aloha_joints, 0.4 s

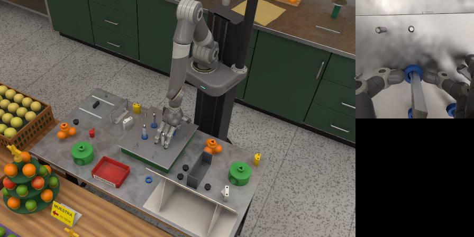R joints -11 27 6 139 -18 12 18, 411 105 77, 8 2 -100, 98 18 8, 29, tips 0 -29 158, 30 101 174, 0 23 160, -30 102 173. Torso joints 811. Base. Camera 1387 1015 1572, -52 -46 -72, -70 72 4
[-0.194, 0.469, 0.102, 2.425, -0.321, 0.205, 0.310, 0.19, 0.000, -0.029, 0.158, 0.030, 0.101, 0.174, 0.000, 0.023, 0.160, -0.030, 0.102, 0.173, 0.811, 0.000, 0.000, 0.000]

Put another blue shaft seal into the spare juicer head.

[-0.188, 0.481, 0.108, 2.413, -0.322, 0.222, 0.304, 0.24, 0.000, -0.034, 0.158, 0.030, 0.101, 0.173, 0.000, 0.027, 0.160, -0.030, 0.103, 0.172, 0.811, 0.000, 0.000, 0.000]
